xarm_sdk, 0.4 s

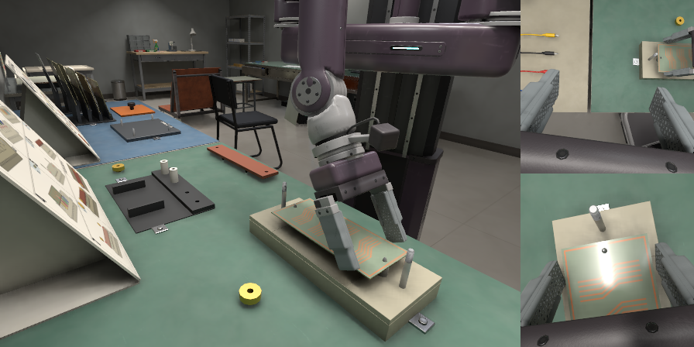R 374 135 68, 15 53 -83, 96 -28 0, 94. L 301 379 352, 53 -23 -82, -40 -92 0, 94. Base. Camera 749 232 324, -73 -56 -39, -62 79 2
right.set_servo_cartesian([373.6, 135.0, 67.8, 180.0, -33.6, 73.9])
right.set_gripper_position(850)
left.set_servo_cartesian([301.3, 378.7, 351.6, -179.7, -35.4, -23.8])
left.set_gripper_position(850)
base.move(0.0, 0.0, 0.0)

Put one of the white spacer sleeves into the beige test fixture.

right.set_servo_cartesian([372.9, 135.1, 77.0, 180.0, -33.6, 73.9])
left.set_servo_cartesian([301.4, 378.8, 351.6, -179.6, -35.4, -23.9])
base.move(-0.1, 0.0, 0.0)
